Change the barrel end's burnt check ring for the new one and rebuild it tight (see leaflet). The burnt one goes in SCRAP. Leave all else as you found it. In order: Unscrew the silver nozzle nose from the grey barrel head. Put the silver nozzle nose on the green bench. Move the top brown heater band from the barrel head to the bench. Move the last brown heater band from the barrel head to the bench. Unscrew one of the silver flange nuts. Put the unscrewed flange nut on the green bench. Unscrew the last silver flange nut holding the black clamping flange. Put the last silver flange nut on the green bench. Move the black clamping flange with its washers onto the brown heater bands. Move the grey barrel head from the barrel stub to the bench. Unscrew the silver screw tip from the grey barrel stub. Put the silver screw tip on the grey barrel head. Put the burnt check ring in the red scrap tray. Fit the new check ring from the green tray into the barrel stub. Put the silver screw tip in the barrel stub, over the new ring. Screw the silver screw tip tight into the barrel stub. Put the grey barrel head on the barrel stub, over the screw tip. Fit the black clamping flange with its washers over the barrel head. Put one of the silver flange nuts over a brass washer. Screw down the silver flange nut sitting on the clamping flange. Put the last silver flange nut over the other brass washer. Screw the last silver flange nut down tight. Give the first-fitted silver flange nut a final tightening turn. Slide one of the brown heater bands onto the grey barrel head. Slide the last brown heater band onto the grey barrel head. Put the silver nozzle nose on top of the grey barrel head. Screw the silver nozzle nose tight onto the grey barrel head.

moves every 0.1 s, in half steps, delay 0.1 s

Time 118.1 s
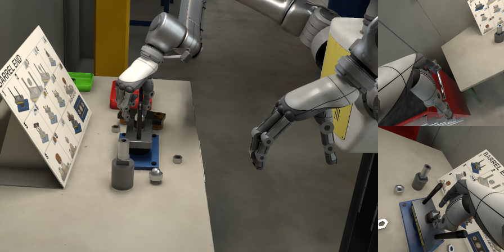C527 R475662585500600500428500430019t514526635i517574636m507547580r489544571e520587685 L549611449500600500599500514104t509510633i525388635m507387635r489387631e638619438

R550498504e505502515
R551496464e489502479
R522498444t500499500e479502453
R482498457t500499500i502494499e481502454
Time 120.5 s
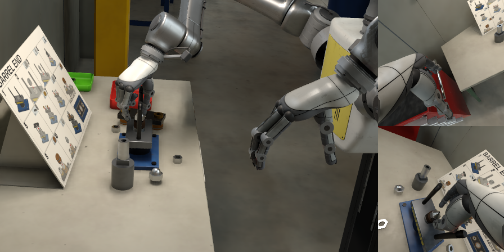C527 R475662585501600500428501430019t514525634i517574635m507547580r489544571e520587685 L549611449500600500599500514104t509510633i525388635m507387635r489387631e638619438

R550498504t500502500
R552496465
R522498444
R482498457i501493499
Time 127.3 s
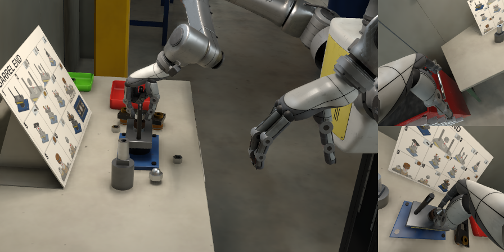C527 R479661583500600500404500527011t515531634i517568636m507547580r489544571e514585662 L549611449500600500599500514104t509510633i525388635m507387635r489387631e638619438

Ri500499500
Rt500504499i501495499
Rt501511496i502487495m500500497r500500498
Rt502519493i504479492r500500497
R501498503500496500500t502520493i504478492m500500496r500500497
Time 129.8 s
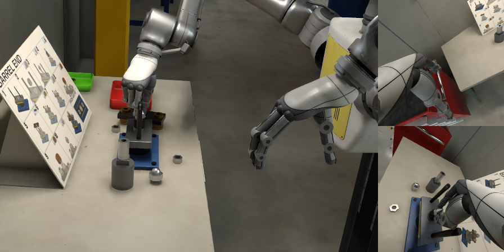C527 R479660583500600500458500409008t516533634i519566636m507549568r489547560e521582684 L549611449500600500599500514104t509510633i525388635m507387635r489387631e638619438

hold
R502478501
R502456501500502500500
R503430499500510500500e516458493
R502414494500520500500e520448488
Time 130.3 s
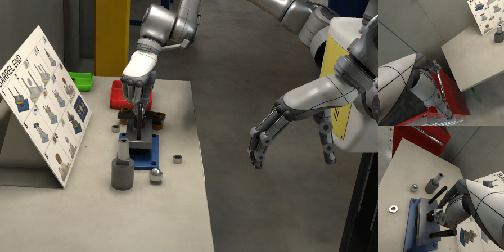C527 R479655583500600500457500410008t516533634i519566636m507549568r489547560e523578684 L549611449500600500599500514104t509510633i525388635m507387635r489387631e638619438

R498400478500528500500e516444474
R494402459500532500500e511446455
R491426434502532501500e499456426
R487460413502532501500e486472402
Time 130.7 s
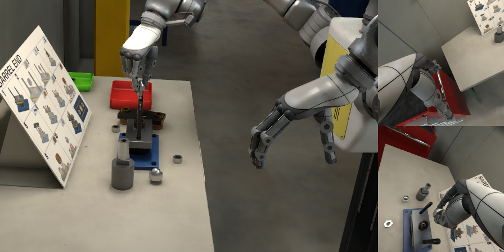C527 R478635576500600500439500421008t516533634i519566636m507549568r489547560e525567676 L549611449500600500599500514104t509510633i525388635m507387635r489387631e638619438

R483498399499532502500e477492388
R484530397499532502500e473510382
R485554406499532502500t505520494e474524385
R487564418499530502500t505520494
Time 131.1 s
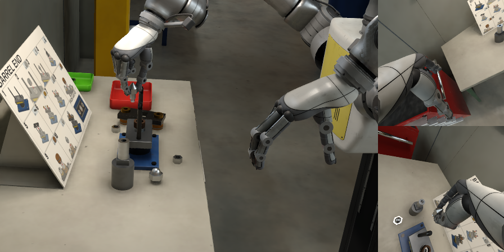C527 R474636555501600501422501437008t516533634i519566636m507549568r489547560e521567652 L549611449500600500599500514104t509510633i525388635m507387635r489387631e638619438

R492562439499526502500t505520494
R496552460499520504500t506520494
R499534480499512504500t506520493
R500518496t506520493
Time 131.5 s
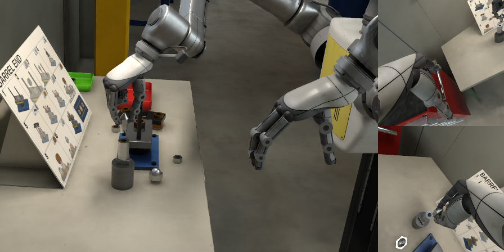C527 R472649543500600500413500452008t516533634i519566636m507549568r489547560e518573639 L549611449500600500599500514104t509510633i525388635m507387635r489387631e638619438

Rt506520493
R503500503t506520494
Rt506520494
Rt506520494
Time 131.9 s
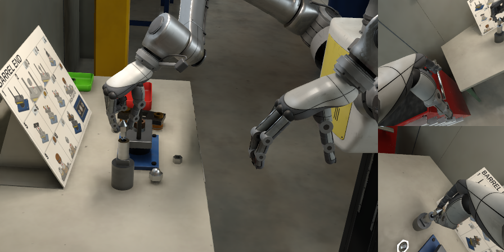C527 R472650543500600500412500452008t516534634i519566636m507549568r489547560e518574639 L549611449500600500599500514104t509510633i525388635m507387635r489387631e638619438

Rt507520493
R503500503t507520493
R504504501t507520493
R504508501t507520494
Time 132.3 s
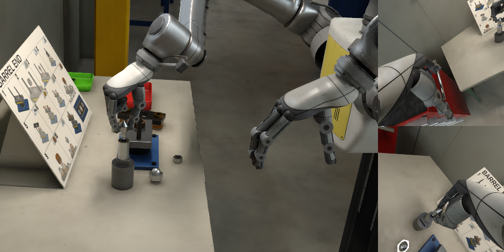C527 R472651543499600500412500452007t516534634i519566636m507549568r489547560e518574639 L549611449500600500599500514104t509510633i525388635m507387635r489387631e638619438

R503508503t507520494
R503506503t507520494
R501502503t507520493
Rt507520493
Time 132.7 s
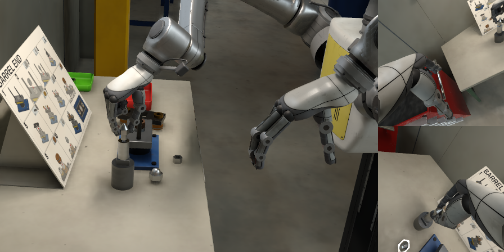C527 R472652543499600500412500452008t516533634i519566636m507549568r489547560e517575639 L549611449500600500599500514104t509510633i525388635m507387635r489387631e638619438

Rt507520493
Rt508520494
Rt508520494
Rt508520494
R503500503t508520493
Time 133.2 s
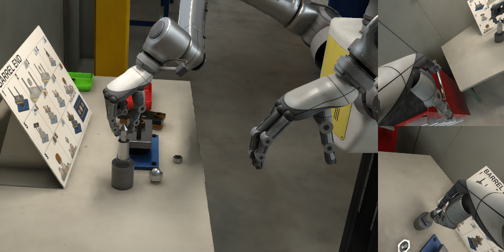C527 R472652543499600500412500452008t516533634i519566636m507549568r489547560e517575639 L549611449500600500599500514104t509510633i525388635m507387635r489387631e638619438

R503504503t506515495i501484494
R501504503t502505499i500495499
R502502501t500499500i500501500
hold
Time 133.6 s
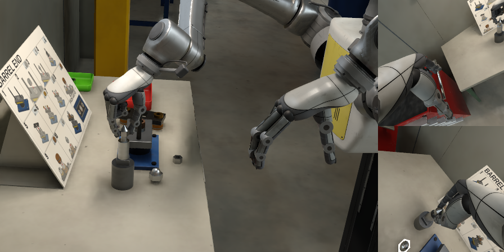C527 R472653543499600500412500452009t516532634i518567636m507549568r489547560e517576639 L549611449500600500599500514104t509510633i525388635m507387635r489387631e638619438

hold
R501500503t500499500i500501500
Rt499498500i500503500
Rt499494500i500508500m500499504r500499503
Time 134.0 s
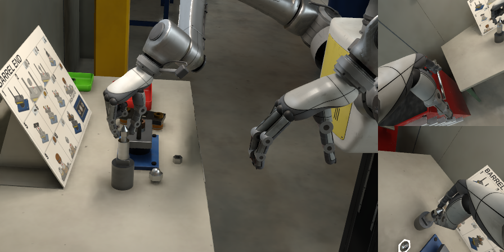C527 R472654543500600500412500452011t515531634i518568636m507549568r489547560e517576639 L549611449500600500599500514104t509510633i525388635m507387635r489387631e638619438

Ri499506500m500499506r500497507
Rt499497500i498504500m500500506r500497507
Rm499500507r500498507
R501494503t500501500m499500506
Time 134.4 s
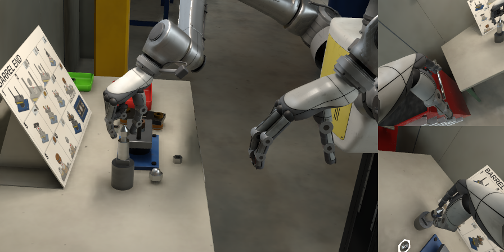C527 R472654543499600500412500452019t514526634i517575636m507548574r489544567e517576639 L549611449500600500599500514104t509510633i525388635m507387635r489387631e638619438

R501484503m500500502r500500503
R501472503m500500502e508482495
R504460501m500500502r500500501
R504452506t500499500i500501500m500500502
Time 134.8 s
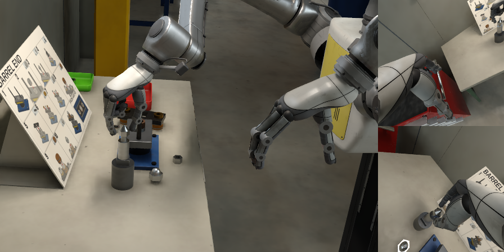C527 R472650543499600500412500452019t515527634i516575636m507547578r489544571e518572639 L549611449500600500599500514104t509510633i525388635m507387635r489387631e638619438

R507444526t500497500i500503500m500500502
R509446553
R515458583e515468572
R520480604501502498500t500499500e516476590
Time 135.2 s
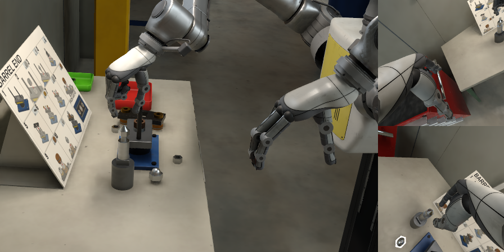C527 R473639550499600500412499452022t514524634i517578636m507547580r489544571e521566650 L549611449500600500599500514104t509510633i525388635m507387635r489387631e638619438

R520504613e514492598
R519524610e510508596
R517550599e503524585
R515568583e497538569
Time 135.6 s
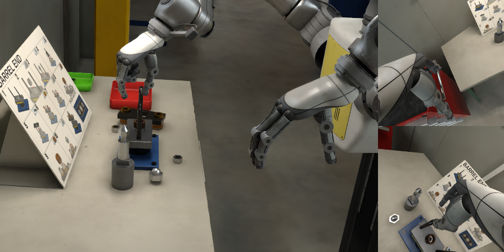C527 R477641572499600500412499453023t514524634i517578636m507547580r489544571e524567670 L549611449500600500599500514104t509510633i525388635m507387635r489387631e638619438

R510574557e490544543
R507568533e485542522
R505548515e487530506
R502524505
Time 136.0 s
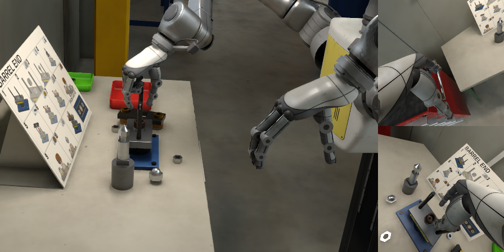C527 R479656583500600500412500453023t514524634i517578636m507547580r489544571e522575677 L549611449500600500599500514104t509510633i525388635m507387635r489387631e638619438

hold
hold
hold
R501514503
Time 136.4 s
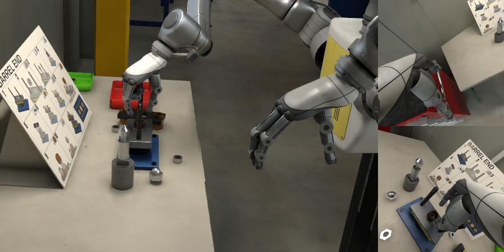C527 R479658583500600500412500453023t514524634i517578636m507547580r489544571e521575677 L549611449500600500599500514104t509510633i525388635m507387635r489387631e638619438

R501528503
R501534503
R501532503t500502500i499496499
R501522503t501505500i500493499
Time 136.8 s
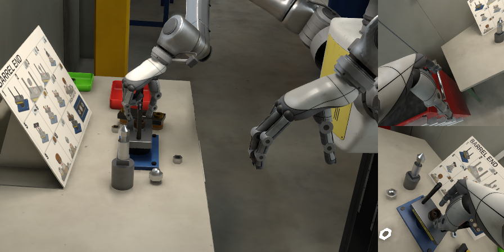C527 R479664583500600501412500453023t514524634i517578636m507547580r489544571e519580677 L549611449500600500599500514104t509510633i525388635m507387635r489387631e638619438

R501512503i500494500
Rt501505500i500496500
Rt501504500i500496500
Rt501504500i500495500
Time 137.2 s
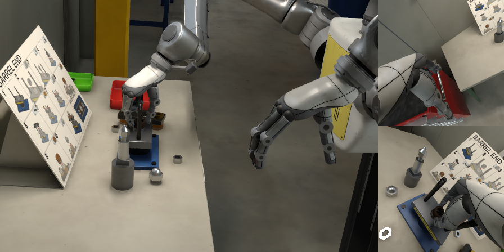C527 R479666583500600501412500453014t515529634i516571636m507547580r489544571e518582677 L549611449500600500599500514104t509510633i525388635m507387635r489387631e638619438

Rt500499500i500499500
Rt500505499i500495499m500500499
Rt501511497i502490497m500500496r500500497
Rt501515496i502486496
Rt501514496m500500497r500500497
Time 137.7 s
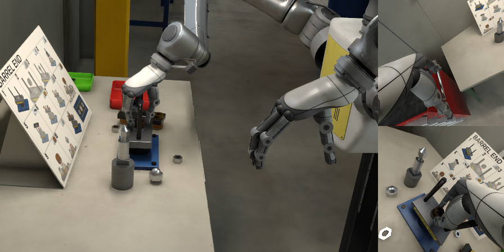C527 R479666583500600501412500453012t515530634i517570635m507547578r489544570e519582677 L549611449500600500599500514104t509510633i525388635m507387635r489387631e638619438

Rt501515496i502486496m500500497r500500497
Rt501514497m500500497r500500497
R504496501t501514497m500500497r500500497
R504488501t501514497m500500497r500501497
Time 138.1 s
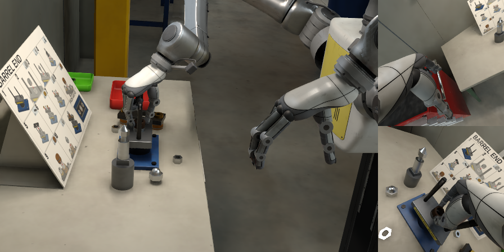C527 R479666583500600501412500453011t515531634i517570635m507548574r489544566e519582677 L549611449500600500599500514104t509510633i525388635m507387635r489387631e638619438

R501474503t501514496m500500497r500501497
R500446504t501514496m500500497r500501497e516460502
R502420507t501514496m500500497r500501497e526442504
R502400516500502500500t501514496m500500497e537434514
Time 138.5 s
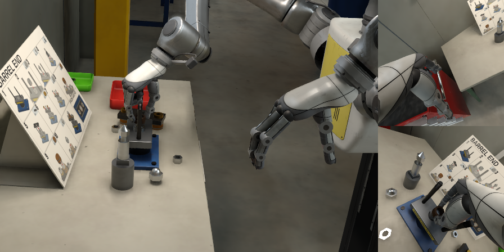C527 R479658583500600500412500453011t515531634i517570635m507548571r489545562e522574678 L549611449500600500599500514104t509510633i525388635m507387635r489387631e638619438

R501392530t501514496m500501498r500501499e544436524
R498398551500502500500t501514496m500501498r500501499e551444539
R494410571500502500500t501514496e553458553
R492438591500504500500t501514496e551480567
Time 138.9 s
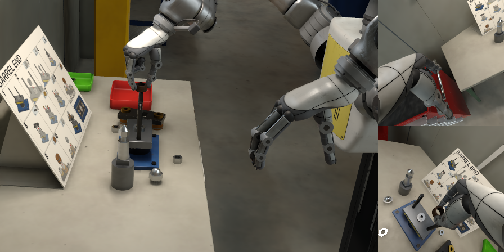C527 R478637591500600500411500454012t515531634i517570635m507549568r489546560e533563687 L549611449500600500599500514104t509510633i525388635m507387635r489387631e638619438

R491462606e548496575
R490490614e545512578
R490510614501502498500e542524574
R491528612501504498500e539532571
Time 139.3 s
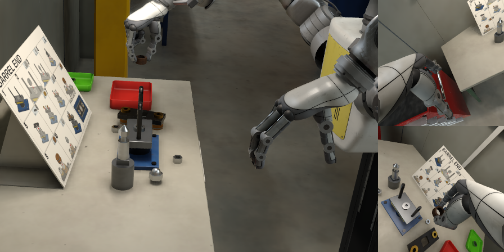C527 R476631613500600499410499456012t515531634i517570635m507549567r489546560e543564704 L549611449500600500599500514104t509510633i525388635m507387635r489387631e638619438

R490536610502504501500e539536566
R491544606e537536559
R492552604500502500500e537538555
R492556602e535538548
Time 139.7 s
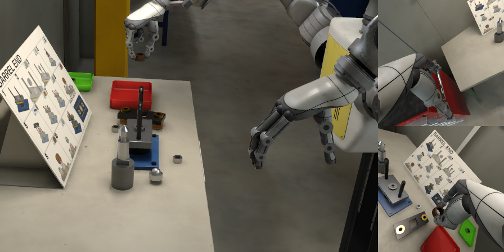C527 R474640635499600500409500457012t515531634i517570635m507549567r489546560e552572717 L549611449500600500599500514104t509510633i525388635m507387635r489387631e638619438

R491560600500504500500e533536543
R493564596
R492566591502502501500
R494564581502502501500
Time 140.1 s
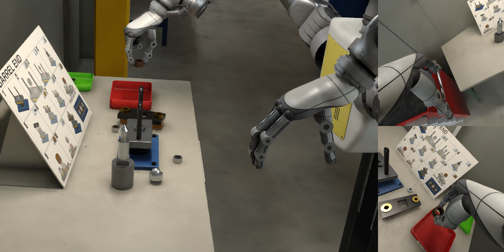C527 R472653656500600500409500459012t515531634i517570635m507549567r489546560e559580726 L549611449500600500599500514104t509510633i525388635m507387635r489387631e638619438

R496556565500502500500
R499538542
R500522522500502500500
R502508507
